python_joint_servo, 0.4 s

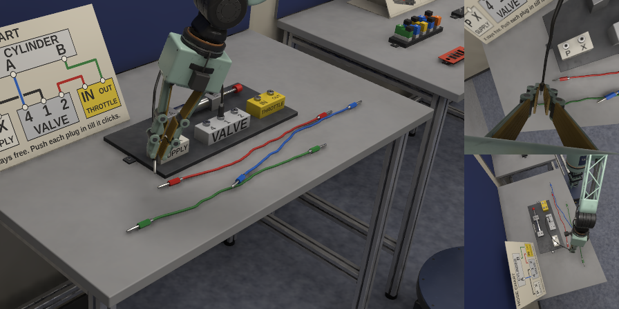R joints 25 57 64 -3 40 94, 1024 -474 122, 27 -16 -95, -84 44 -32, 12. Torso joints 155. Camera 1991 543 977, -65 -55 -52, -68 73 8
arm.servo_j([0.436, 0.995, 1.124, -0.048, 0.701, 1.649])
arm.gripper.move(0.012)
torso.move(0.155)

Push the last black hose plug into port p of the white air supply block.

arm.servo_j([0.363, 0.921, 1.326, -0.633, 0.616, 1.863])
arm.gripper.move(0.000)
